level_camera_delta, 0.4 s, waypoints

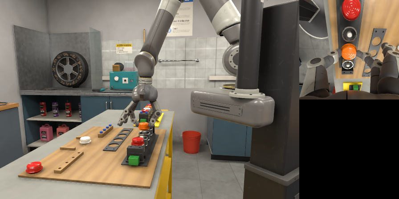R -28 245 906, -5 100 -1, -99 -5 16, 40, tips 0 -33 175, 30 101 173, 0 30 177, -30 96 175. Base. Camera 369, 0 15 99, 100 1 0

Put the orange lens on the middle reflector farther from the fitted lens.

R501513523501500500485t500510497i500494502m500484495r500499501 B500500500
